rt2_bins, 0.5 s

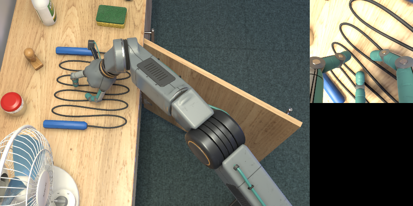R 833 83 750, 40 40 -83, -58 -59 -56, 41, tips 0 -30 146, 25 12 146, -26 12 145. Camera 341 237 1779, 28 -25 -93, -67 -74 0

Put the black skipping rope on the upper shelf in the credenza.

0 128 128 131 128 128 128 225 128 141 128 119 122 128 137 123 128
